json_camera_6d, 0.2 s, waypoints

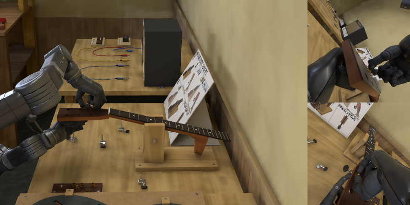R -215 26 1651, -2 92 40, 100 -1 8, 1, tips 18 35 106, 19 58 108, 6 44 66, -10 42 59, -22 41 53. L -227 45 1662, 97 -26 0, 11 40 -91, 5, tips 16 -33 124, 16 -60 125, 7 -45 62, -10 -43 56, -22 -42 51. Base. Camera 865, 2 -92 -39
{"right": {"position": [-0.215, 0.026, 1.651], "rotation": [-0.079, -0.401, 0.913, 0.997, -0.010, 0.082], "gripper": 0.001, "thumb": [0.018, 0.035, 0.106], "index": [0.019, 0.058, 0.108], "middle": [0.006, 0.044, 0.066], "ring": [-0.010, 0.042, 0.059], "little": [-0.022, 0.041, 0.053]}, "left": {"position": [-0.227, 0.045, 1.662], "rotation": [-0.236, -0.878, -0.417, 0.108, 0.403, -0.909], "gripper": 0.005, "thumb": [0.016, -0.033, 0.124], "index": [0.016, -0.060, 0.125], "middle": [0.007, -0.045, 0.062], "ring": [-0.010, -0.043, 0.056], "little": [-0.022, -0.042, 0.051]}, "base": [0.000, 0.000, 0.000]}

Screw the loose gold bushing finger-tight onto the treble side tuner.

{"right": {"position": [-0.217, 0.027, 1.651], "rotation": [0.429, -0.348, 0.833, 0.903, 0.186, -0.388], "gripper": 0.000, "thumb": [0.019, 0.048, 0.100], "index": [0.021, 0.045, 0.100], "middle": [0.006, 0.044, 0.065], "ring": [-0.010, 0.042, 0.058], "little": [-0.021, 0.041, 0.053]}, "left": {"position": [-0.227, 0.044, 1.662], "rotation": [-0.237, -0.878, -0.416, 0.108, 0.401, -0.910], "gripper": 0.000, "thumb": [0.023, -0.050, 0.118], "index": [0.018, -0.045, 0.119], "middle": [0.007, -0.045, 0.062], "ring": [-0.010, -0.043, 0.056], "little": [-0.022, -0.042, 0.051]}, "base": [0.000, 0.000, 0.000]}
